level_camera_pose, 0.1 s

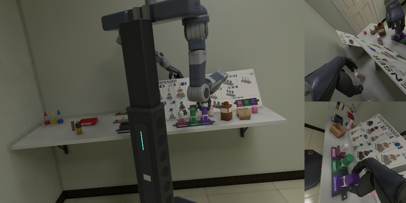R 286 436 1435, 0 100 0, -77 0 63, 33, tips 15 21 124, 24 68 126, 7 69 125, -10 40 66, -21 39 59. L 151 308 1779, 1 100 1, -99 1 11, 50, tips 16 -14 124, 24 -79 125, 6 -79 125, -10 -40 66, -21 -39 60. Base. Camera 532, -3 24 97, 99 12 0
R572609609500600500423500563033t500500500i500500500m500500500r500500500l500500500 L538577695501600501401501511050t500500500i500500500m500500500r500500500l500500500 B500500500

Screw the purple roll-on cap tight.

R572609608500600500443500582015t502523494i498489496m499491496r500500497l501500497 Li500499500m500499500l501500499
